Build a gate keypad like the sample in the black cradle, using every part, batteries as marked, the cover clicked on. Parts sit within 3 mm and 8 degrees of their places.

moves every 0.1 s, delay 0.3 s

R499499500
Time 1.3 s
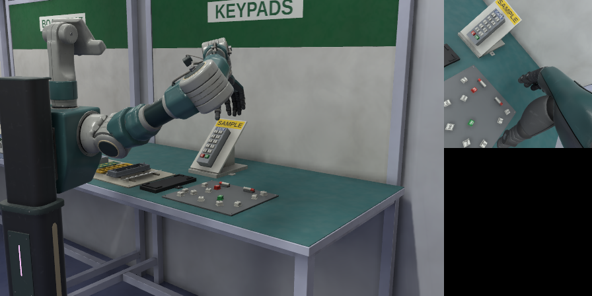C511 R502547628499600499537501593096t515488623i521606624m504606625r487607622l472604602e491517525

hold
R498500500i501500500r500489501l500498501
R498500500i502500500m501500500r500458494l502476507
Rm502500500r502436467l506446496
Rm502500500r503448447l507438468
Ri501500500r502475456l504462454
Rr501496479l502488462
Rl500500484
Rr500501495l501500495
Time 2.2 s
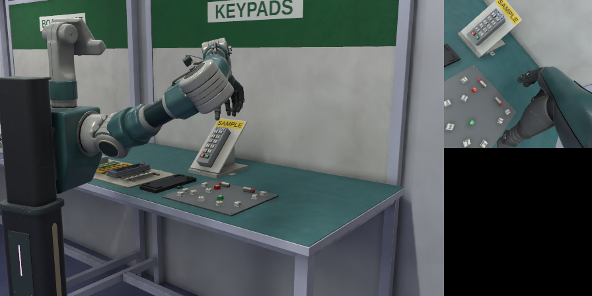C511 R502548628499600499537501593096t515488623i523606624m506606625r490540581l478542587e491517525

Rl500500498 B500504498
Rr500500498 B500513491
Rr500500499 B500526482
B500539474
Rr500501499 B500549467
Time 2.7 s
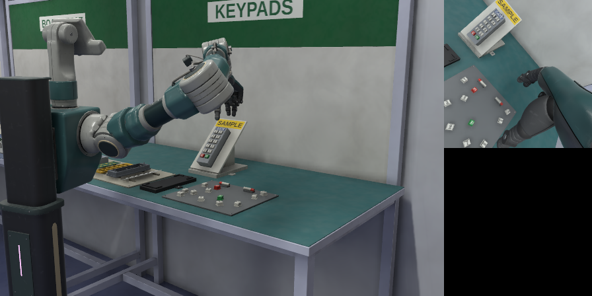C511 R501548627499600499537501593096t515488623i524605624m506606625r490540567l479539560e488517525

B500557462
B500562458
B500564457
B501563458
B501559460
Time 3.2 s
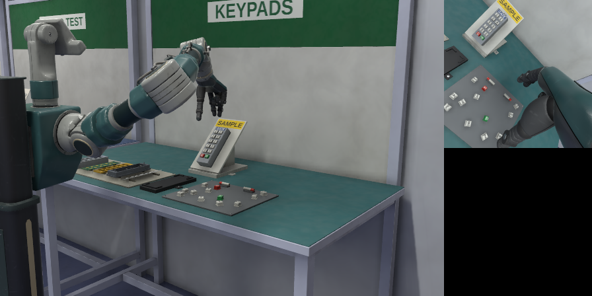C511 R484547624499600499548501588096t515488623i524605624m506606625r490540566l478539560e457517523

B501553464
B500544470
B500533478
B500521486
hold
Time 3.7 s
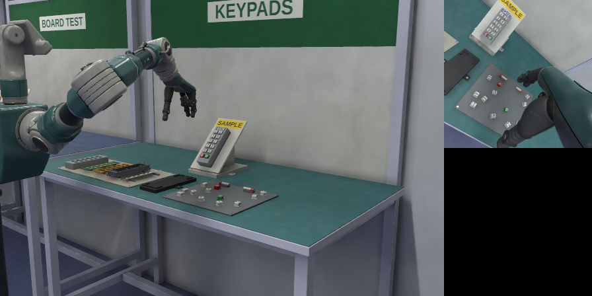C511 R462547621499600500560501580096t515488623i524605624m506606625r490540566l478539560e422518525

hold
hold
hold
hold
hold
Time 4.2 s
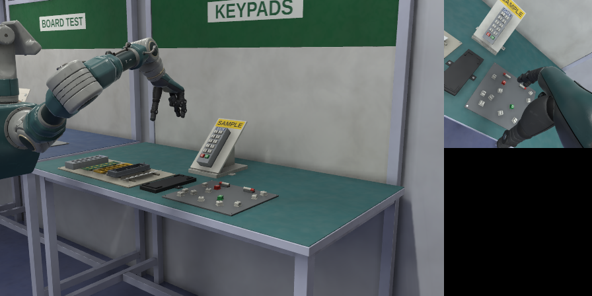C511 R458548621499600500563501578096t515488623i524605624m506606625r490540566l478539560e416518526

hold
hold
hold
R499500501
R500502501501499501500
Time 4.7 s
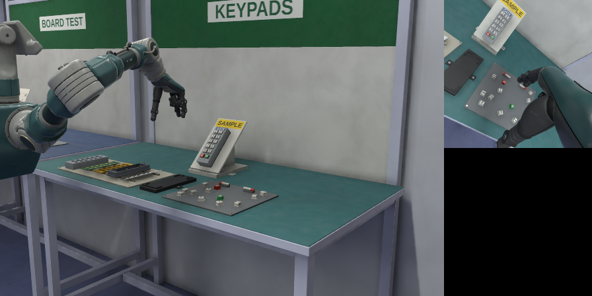C511 R457548621499600500563501578096t515488623i524605624m506606625r490540566l478539560e416517526

R502505501502498502500
R505508502503497503500e510518498
R507511503503496503500e514523499
R507514505504494504500e517528501
R507517509505493505500e519531503
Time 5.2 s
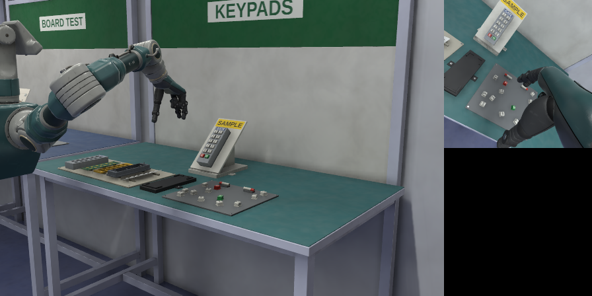C511 R458550622496600502561500579096t515488623i524605624m506606625r490540566l478539560e418521526

R507521513505491505500e521534506
R506524518505489505500e523537510
R504526524505488505500e525537516
R501527530505486505500e526537521
R497528536505484505500
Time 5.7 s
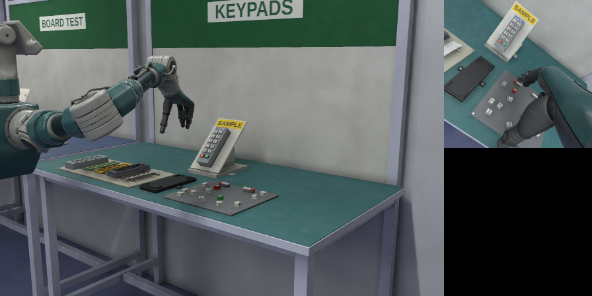C511 R462560628486599510548498588096t515488623i524605624m506606625r490540566l478539560e429539529

R492529542505482504500
R486528547505481502500e524532537
R480525552505480501500e521522540
R474521555504478499500e521518548
R469521556503477498500e519518554
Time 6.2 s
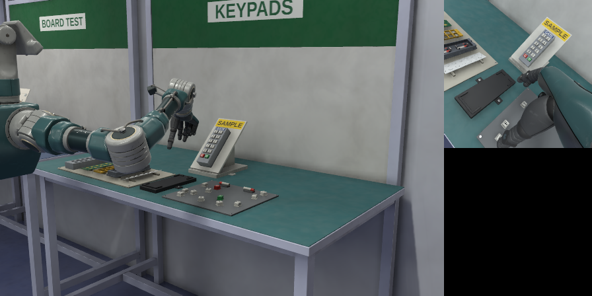C511 R459576648474596512519493598096t515488623i524605624m506606625r490540566l478539560e444560546

R465517556503477497500e515514555
R461514554503477495500e511509555
R458511551502477494500e508503555
R456509546502478493500e504500555
R456507542502479492500e501496551
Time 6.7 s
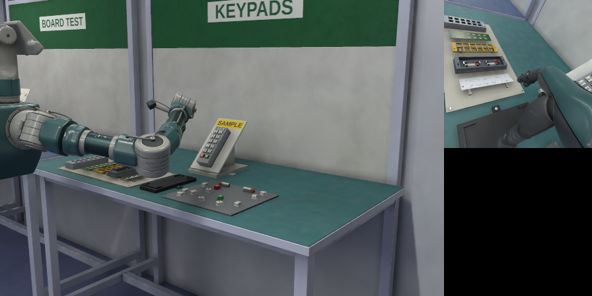C511 R443586678474596506476488596096t515488623i524605624m506606625r490540566l478539560e453568575

R458506537502480491500e498493548
R461505532501482491500e496491544
R464505526501484492500e494491540
R469504521501486492500e494490532
R474503517501488493500e494490526
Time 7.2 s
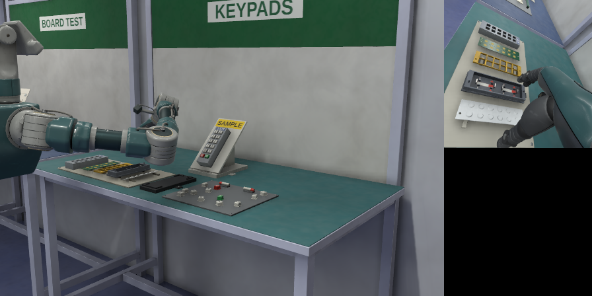C511 R421590699487599500440492579096t515488623i524605624m506606625r490540566l478539560e453565603

R479502513501491494500e494492522
R484502509500493496500e495494516
R489501506500496497500
hold
hold
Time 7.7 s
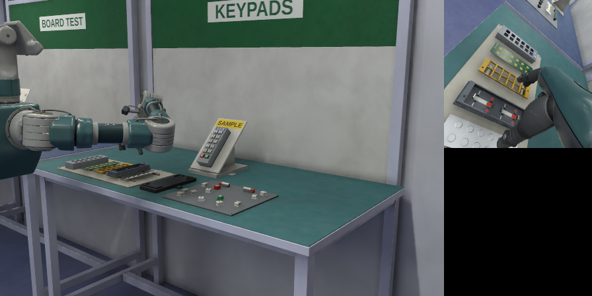C511 R409592708499600500424499565096t515488623i524605624m506606625r490540566l478539560e450560617

hold
hold
R498500500500499500500
R497499500
R497499500500500500500
hold
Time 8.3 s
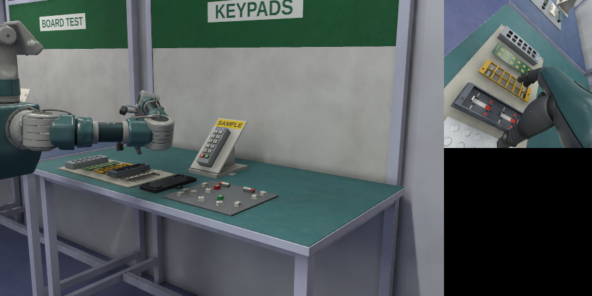C511 R408592708500600500423500564096t515488623i524605624m506606625r490540566l478539560e449560618

hold
R499497499t500503501i500494501m500497500
R499494499t500508501i500489501m500492500
R498494499t500512501i500486501m500488500
Rt500511500i500488500m500488500
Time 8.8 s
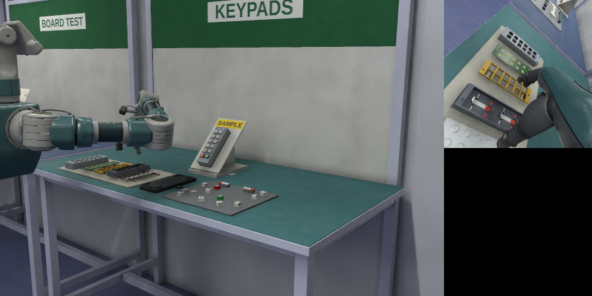C511 R407592708500600500423500564096t515488623i524604625m506606625r490540566l478539560e449559618

R498506499t500511500i500496500m500488500
R498515499t500506500i500496500m500495500
R499520499t500506500i500497500m500495500
R499520499t500506500i500498500m500498500
R498518499t501520499i499491500m500490499r500500498l501501498
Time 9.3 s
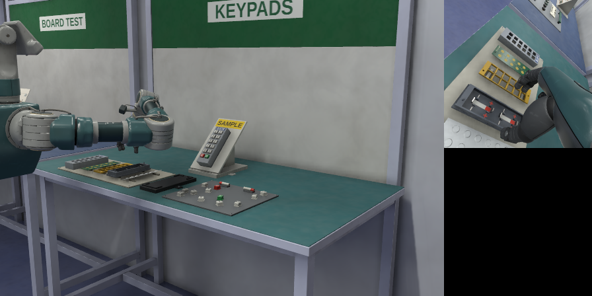C511 R407593708500600500423500564069t515505624i524589626m506589625r490540566l478539560e449560618

R498515500500499500500t500503500i500499500m500498500r500500499l501500500
R499512500t500496500r500500501
R499509500r500500501l500500501
hold
hold
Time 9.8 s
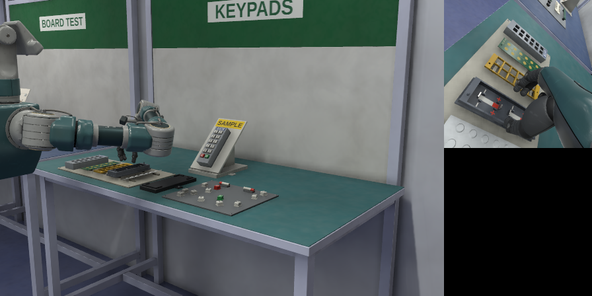C511 R407603708500600500422500563056t515513624i523584626m506584625r490540566l479539559e449565617

hold
R498505500
R498510500
R498512499
R499510500
R499507500
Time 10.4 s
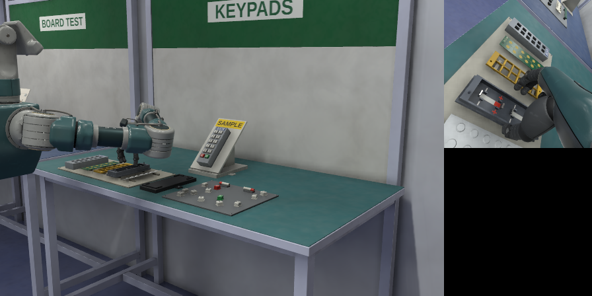C511 R407605708500600500422500563062t515508624i523585626m506585625r490540566l479539560e449567617

R498505500
hold
R499501500
Rt500504500i500498500m500497500
Rt500506500i500496500m500495500
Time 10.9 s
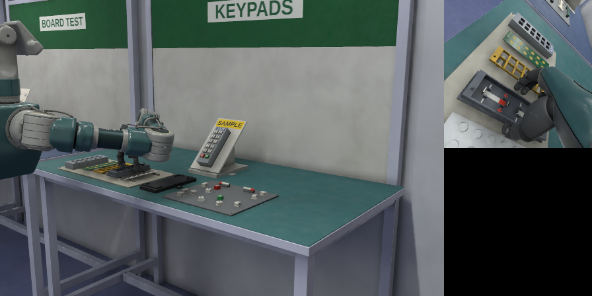C511 R407609708500600500422500563062t515508624i523585626m506585625r490540566l479539560e449569617

Rt500506500i500496500
Rt500505500i500495500m500495500
Rt500504500i500495500m500495500
Rt500504500i500495500m500495500
Rt500499500i500495500m501500500
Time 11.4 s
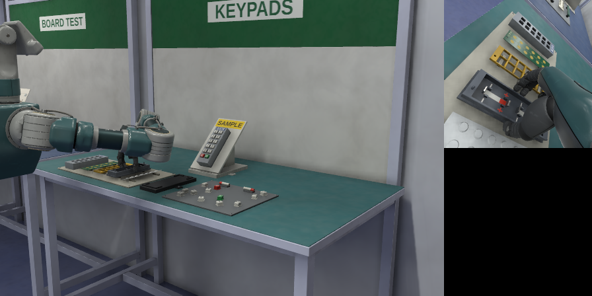C511 R407610708500600500422500563053t515513624i523582626m506581625r490540566l479539560e449569617

Rt500506499i500498499m500498499r500500499
Rt500513498i500496499m500495498r500500497l500500497
Rt501520497i499494499m500492498
Rt501517497i499492499r500500497l501500497
Rt501518497i499491499m500490498r500500497l501501498
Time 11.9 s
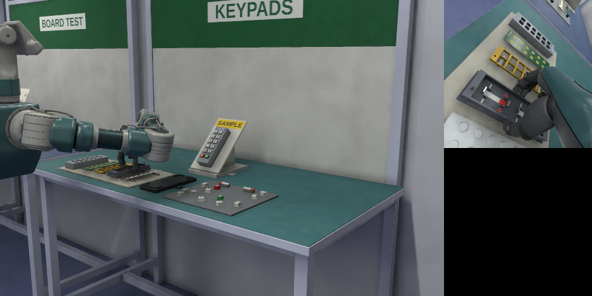C511 R407610708500600500422500563049t515514624i524578625m506578625r490540566l479539560e449569617

Rr500500497l501501498
Rr500500497l500500498
Rr500500497l500500498
R498498499
R498492499r500501497l500501498e501493501
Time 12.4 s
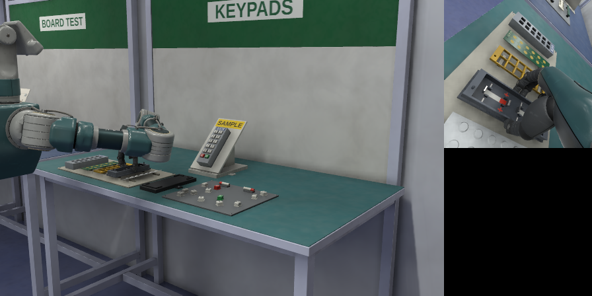C511 R407610708500600500422500563047t515516624i523578625m507578625r490540561l479540555e449569617

R501485498
R510482491
R521485482r499501499l500501499
R532490473
R539495466
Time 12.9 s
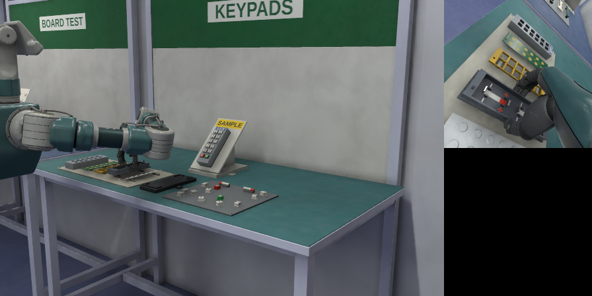C511 R408606707500600500422500563047t515516624i523578625m507578625r490541557l479541552e450566615

R543498463r500502499l500500499e508497460
R544499463
R544499463
R542501464
R537503469
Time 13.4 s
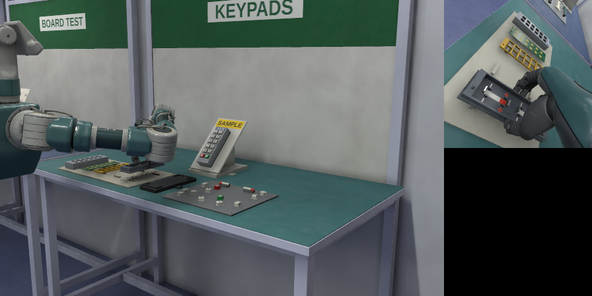C511 R428602691500600500423499563047t515516624i523578625m507578625r490543556l478542551e454565596

R529505475e499499479
R519509483e499500487
R509511491e499502493
R503508497
hold
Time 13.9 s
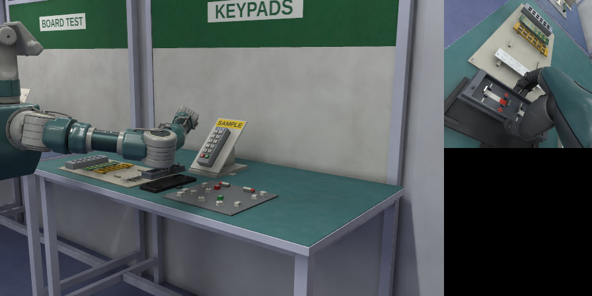C511 R448604675499600500423499563047t515516624i523578625m507578625r490543556l478542551e454565582

hold
hold
hold
R498501500499500499500
R498503500
R498504500
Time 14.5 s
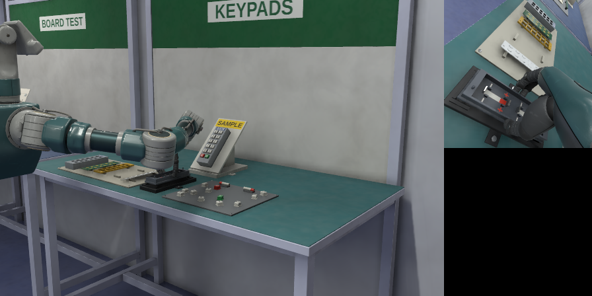C511 R450607673499600500422500563047t515516624i523578625m507578625r490543556l478542551e454565582

R499504500
R499504500
R499503500
hold
hold
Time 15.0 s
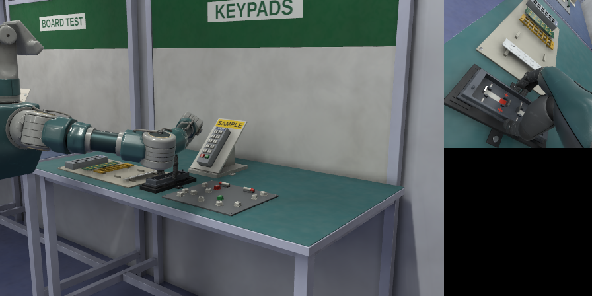C511 R450609673500600499422501563047t515516624i523578625m507578625r490543556l478542551e454566582

hold
Rt501509499i500495500m500495499
Rt500499500i500499500m500499500
Ri500501500m500501500
Rt500499500i500502500m500502500
Rt500499500i500503500m500503500
Rt500498500i500503500m500503500
Rt500495500i500504500m500504500r500498503l500499503
Rt500496500r500499503
Rr500498507l501498506
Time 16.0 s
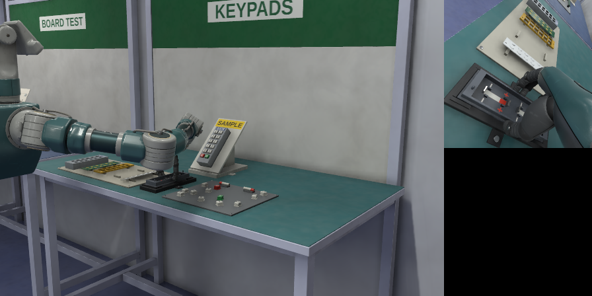C511 R450610673500600499422501563053t515513624i524581625m507581625r490543556l478542551e454566582

Rr500500504l501500504
Rr500499502
Rr500500502l500500502
hold
Rr500500502
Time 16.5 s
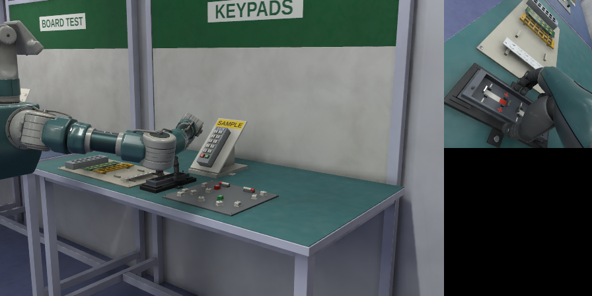C511 R450610673500600499422501563060t515509624i524584625m507584625r490541563l478540557e454566582

Rr500500502l500500501
R498497500l501500501
R498493500
R499489500r500499501
R499487499l500499501
R499487500
R498490500
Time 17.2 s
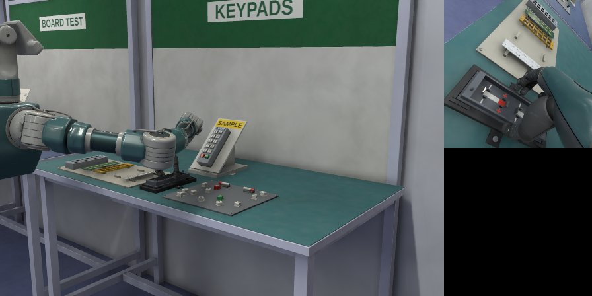C511 R450607673500600499422501563060t515509624i524584625m507584625r490541565l479540559e454566582

R498494500
hold
hold
R499499500
hold
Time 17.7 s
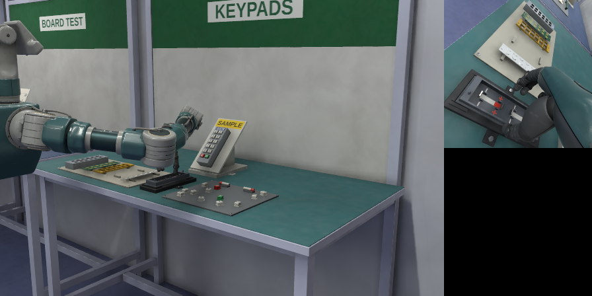C511 R449603673500600499422501563060t515509624i524584625m507584625r490540566l478539560e454564582

Ri500502500
Rt500495501i498507501m499490497
Rt500488501i495514501m498471481
Rt500482499i494518498m499464463
Rt500484498i493514497m501472460
Rm501487472
hold
Rm500498493
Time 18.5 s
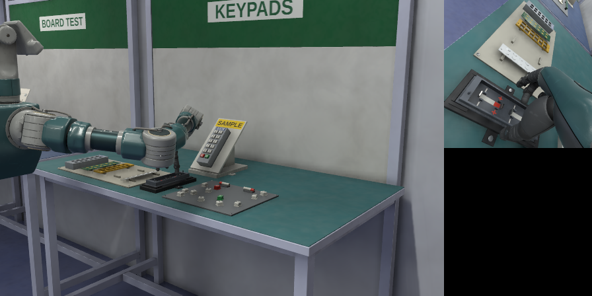C511 R450603673500600499422501563066t515495625i519601625m505550598r490540566l478539560e454564582

Rm500500495
R499498500t500505502i500495502
R499494500t500511502i500489502
R500490500500501500500t500511501i500489501
R502487499500503500500t500512500i500488500
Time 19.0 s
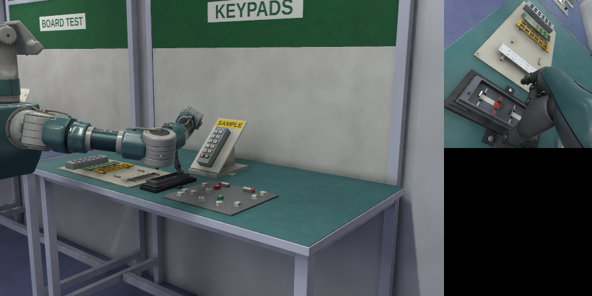C511 R450603673500600499422501563072t515488623i515606624m506543575r490540566l478539560e454564583

R508488498500507500500t500510500i500489500
R515491497500511500500t500511500i500488500
R521494496500514499500t500512500i500488500
R525496495500518499500t500510500i500488500e499495487
R526497495500520500500t500510500i500488500e499494487
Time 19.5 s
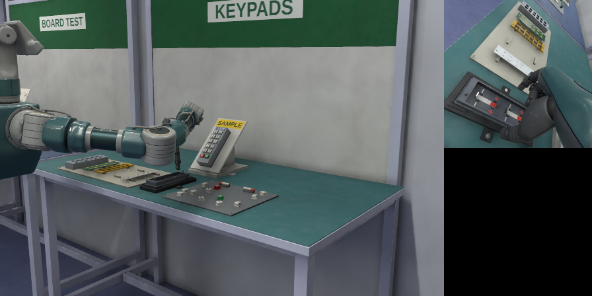C511 R452598673500600499427501569045t515505625i515587625m506543574r490540566l478539560e454562581

R525498495501520500500t500509500i500488500
R524499495501521499500t500509500i500489500
R522500495500521499500t500510500i500494500
R521499496500521500500t500501499
R522499496500520500500t500507498i501492498m500500499r500500499l500501499
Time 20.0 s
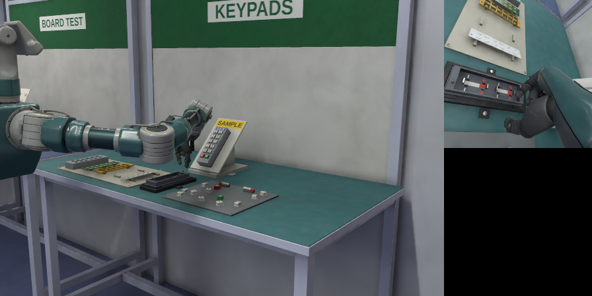C511 R466597671500600499455501589021t515520625i515569626m506543574r490540566l479539560e454560574

R522499496500520499500t500504500i500498500m500501500r500501500l501500500
R521499496500521499500t500505500i500496499
R521499496501521499500t501509498i501492498m500500498r500500498l500500498
R521499496501521499500t500499500i500501500m500500501r500499500l500501500
R522500496500520500500t499499501i499504501m500500501l500500501
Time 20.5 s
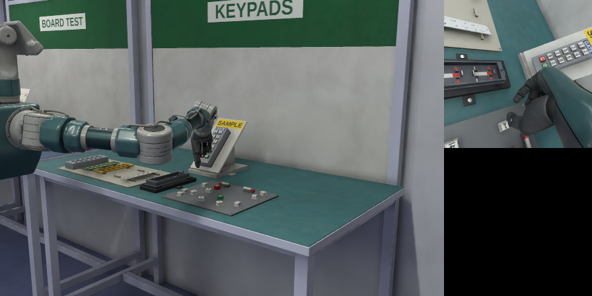C511 R479597669499600499492501600008t515529624i516561625m506543574r490540566l479539560e453559570

R522500496500520500500l500500501e500495499
R523502496500521499500
R524504495500521499500r500501500
R521509496500519500500i500501500
R518514497500517500500
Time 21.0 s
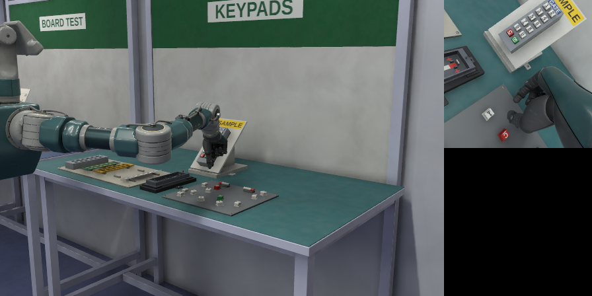C511 R492597667499600499531501595007t515531625i515562625m506544575r490540566l479539560e453558569

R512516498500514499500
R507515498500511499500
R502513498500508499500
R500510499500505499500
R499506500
